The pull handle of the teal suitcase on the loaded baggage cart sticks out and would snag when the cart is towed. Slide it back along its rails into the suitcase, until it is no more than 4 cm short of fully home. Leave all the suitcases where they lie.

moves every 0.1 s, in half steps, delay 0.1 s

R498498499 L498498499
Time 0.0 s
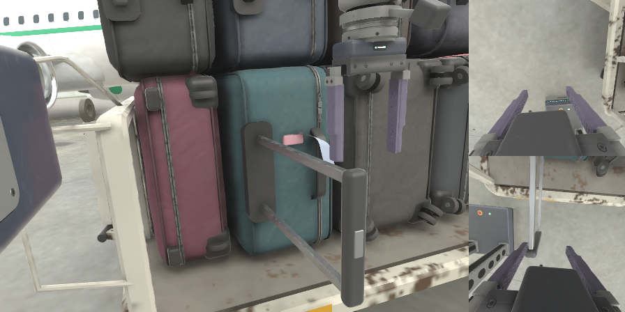C514 R543526355500600500596500527080e522463341 L309525442500600500596500527080e316463418

R494498498503500500500
R488498493509500502500
R480496480516500505500
R473492463527498507460
R475488447534498511460
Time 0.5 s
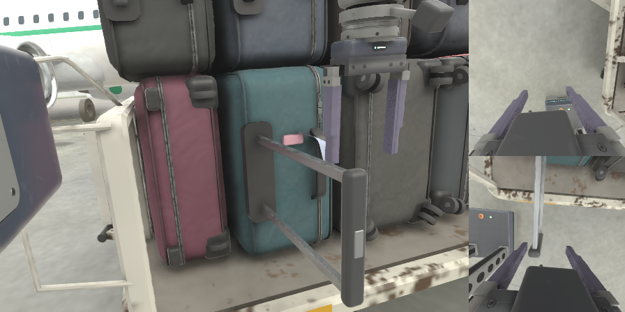C514 R540525352498600507596500527080e520463337 L309526442500600500596500527080e316463418

R484482438539498511460
R497478440537498510500
R503476445531498508500
R506480458524498508460
R504484471516498505460
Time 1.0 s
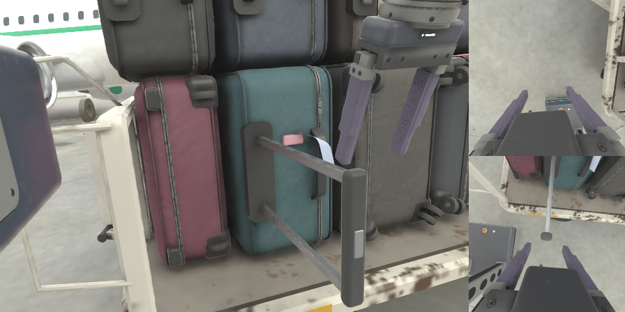C514 R538521339490593535596500529060e520463312 L309525442500600500596500527080e316463418

R503490485509500502460
R500494493503500502460
R498498499500500500462
R500498500500500500500
hold
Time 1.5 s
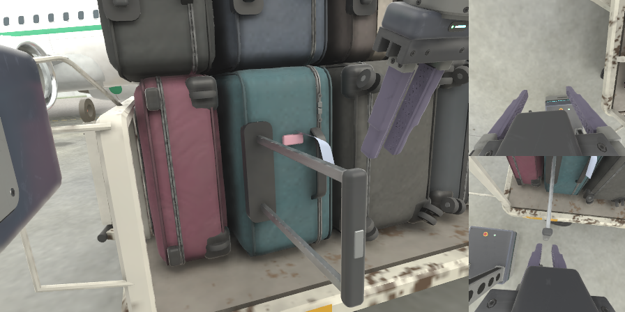C514 R539520336488591541596500529015e522463305 L309525442500600500596500527080e316463418

hold
hold
R498500499 L498500499
R498508499e499508502 L498508499e500508500
R497520500e500522500 L498520499e500522500
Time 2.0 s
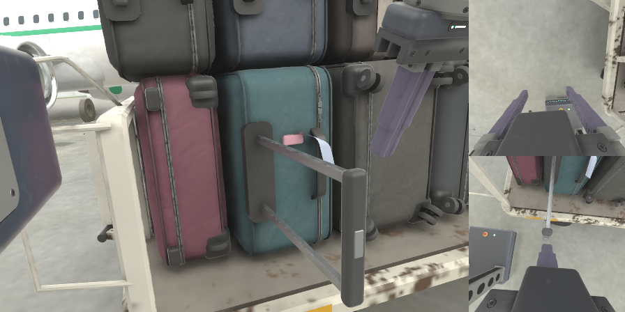C514 R539520336488591541596500529000e522463305 L309526442500600500596500527080e316463418

R499536502e500536503 L499536502e500536500
R500550500e499546504 L499550502e500546500
R500562500e500552507 L500564500e500552500
R498562499e498550506 L500562500e500550500
R498560499e499550504 L498562499e500550500
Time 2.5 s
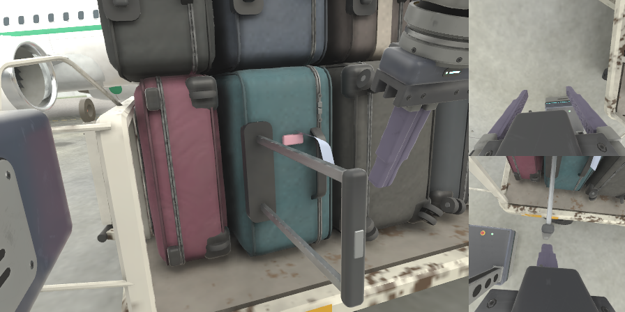C514 R539530336488591539596500529000e522471305 L309535442500600500596500527080e316471418

R498558499e500550503 L498562499e500550500
R500558500e500550503 L498562499e500550500
R500556500e502550501 L500562500e500550500
R500558500e500550503 L499562502e500550500
R498558499e499550502 L500562500e500550500
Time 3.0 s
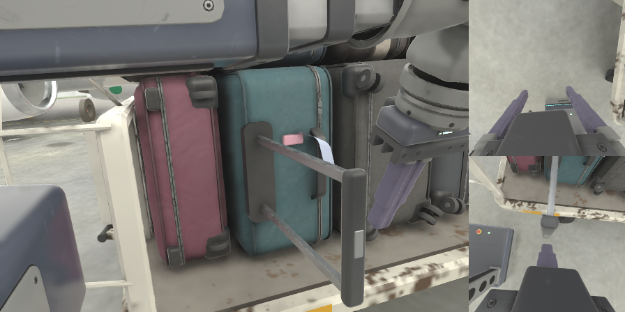C514 R539542336488591539596500529000e522484306 L309548442500600500596500527080e316484418

R498550499e501550498 L498554499e500550500
R498538499e502544494 L498542499e500544500
R500520500
L500506500
hold
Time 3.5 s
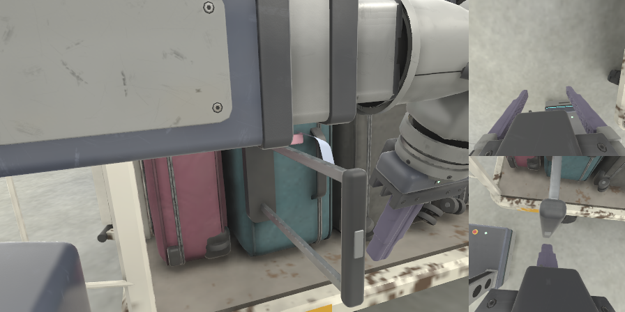C514 R539552336488591541596500529000e522495305 L309557442500600500596500527080e316495418

hold
hold
R493498512
R489498529
R485498544
R484498553
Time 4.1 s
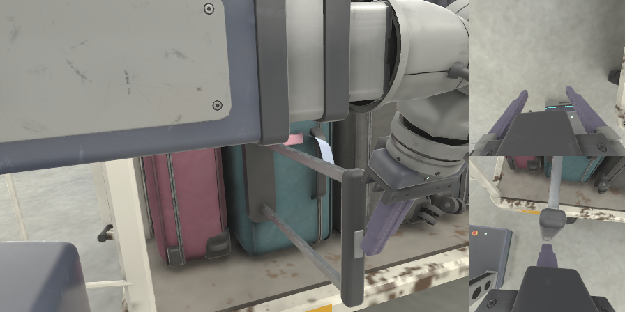C514 R538551340488591541596500529000e521495307 L309557442500600500596500527080e316495418

R479498569
R472498589
R468498603
R465496611
R465496618502500501500
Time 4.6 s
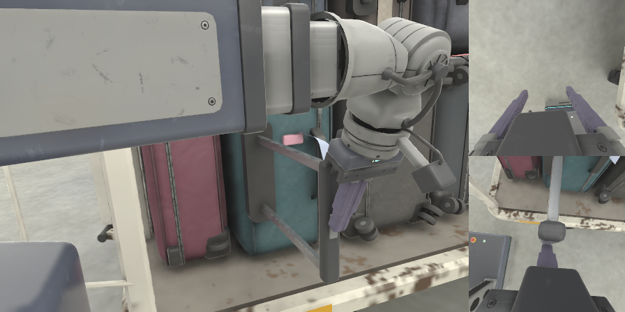C514 R532552358488591540596500529000e518495320 L309557442500600500596500527080e316495418

R464496620
R464496620
R462496619
R465496618
R465496618
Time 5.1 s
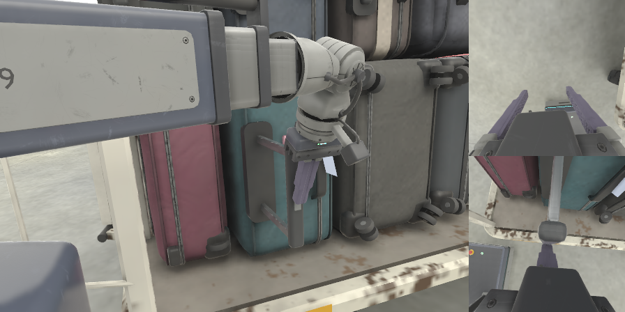C514 R524552385488591539596500529000e513495342 L309557442500600500596500527080e316495418

R465496618
R465496618
R467496612
R471496600
R475496581
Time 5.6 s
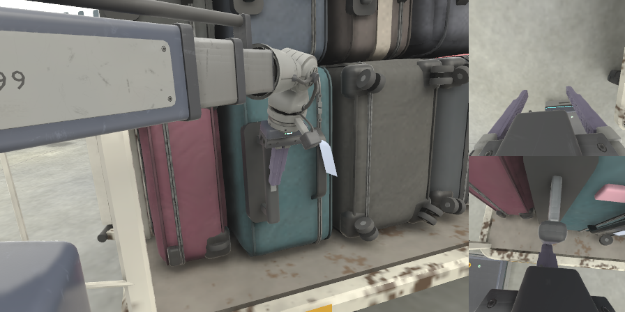C514 R517552411488591539596500529000e508495365 L309557442500600500596500527080e316495418

R481496563
R488496543
R490496530
R495496516
hold
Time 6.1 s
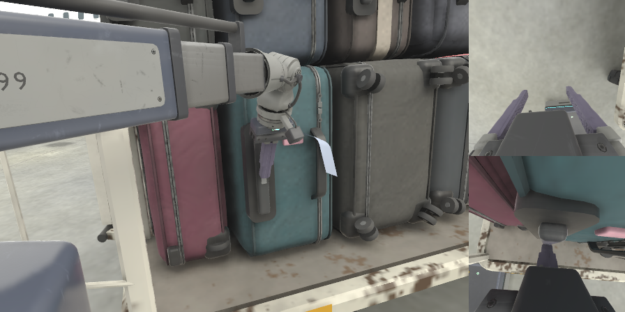C514 R513552422488591540596500529000e506495377 L309557442500600500596500527080e316495418

hold
L498498499
hold
R503498490500500500540
R507498473500500500540
R514498448500500500540
R519496427500500500540
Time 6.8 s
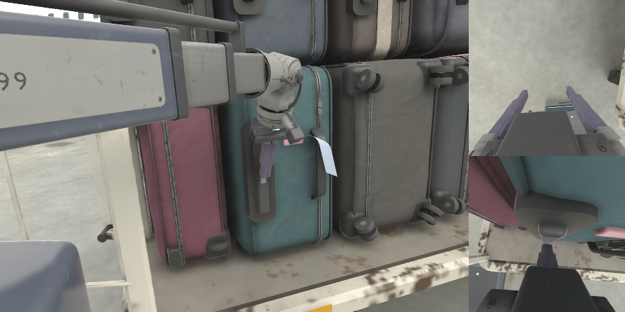C514 R514552421488591540596500529000e506495376 L309557442500600500596500527080e316495418

R523496418500500500540
R523498418500500500540
R521498428500500500540 L500498500
R516498445500500500540
R511498466500500500536
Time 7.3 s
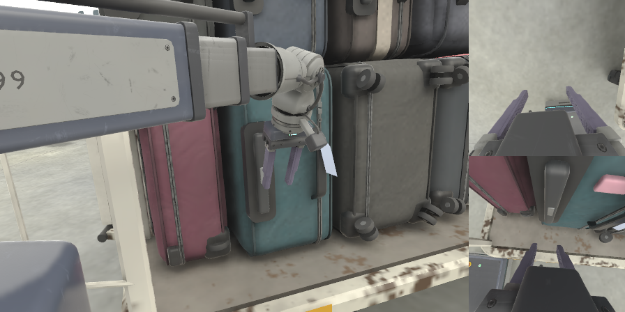C514 R519551403487591540596500529044e509495360 L309557442500600500596500527080e316495418

R505498484
hold
hold
hold
hold
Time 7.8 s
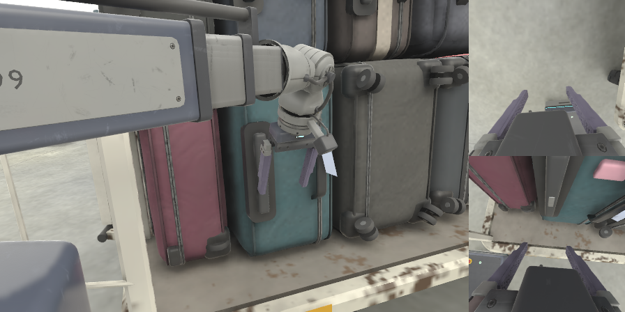C514 R520551399487591541596500529080e510495356 L309557442500600500596500527080e316495418

hold
R498498499
hold
hold
hold
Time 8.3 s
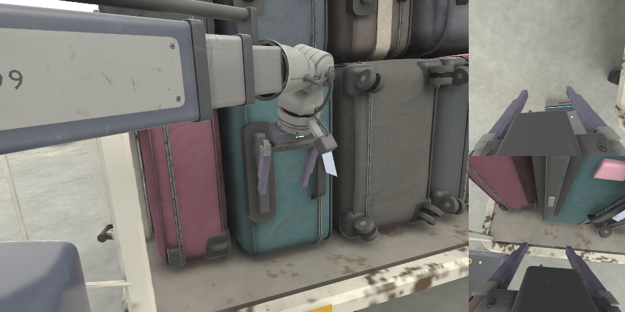C514 R520551399487591540596500529080e510495356 L309557442500600500596500527080e316495418

hold
